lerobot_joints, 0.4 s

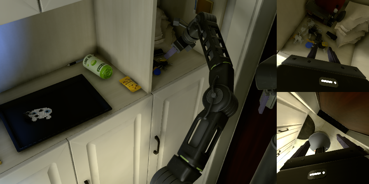R joints -90 20 -90 102 0 78 0, 434 -199 1148, 0 0 -100, 0 -100 0, 110. L joints -49 66 -95 53 33 76 45, 687 226 1206, 37 43 -82, 84 -54 9, 40. Torso joints 588. Camera -447 264 1985, 74 7 -67, 11 -99 2
{"right_j1.pos": -90.0, "right_j2.pos": 20.5, "right_j3.pos": -90.3, "right_j4.pos": 101.8, "right_j5.pos": 0.5, "right_j6.pos": 78.1, "right_j7.pos": -0.5, "right_grip.pos": 100, "left_j1.pos": -48.6, "left_j2.pos": 66.2, "left_j3.pos": -95.2, "left_j4.pos": 52.7, "left_j5.pos": 32.8, "left_j6.pos": 76.1, "left_j7.pos": 45.2, "left_grip.pos": 36, "t1.pos": 588.1}

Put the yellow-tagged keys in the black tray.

{"right_j1.pos": -89.9, "right_j2.pos": 20.5, "right_j3.pos": -90.2, "right_j4.pos": 101.8, "right_j5.pos": 0.5, "right_j6.pos": 78.1, "right_j7.pos": -0.5, "right_grip.pos": 100, "left_j1.pos": -41.5, "left_j2.pos": 69.7, "left_j3.pos": -94.6, "left_j4.pos": 45.2, "left_j5.pos": 32.0, "left_j6.pos": 77.7, "left_j7.pos": 49.8, "left_grip.pos": 33, "t1.pos": 588.1}
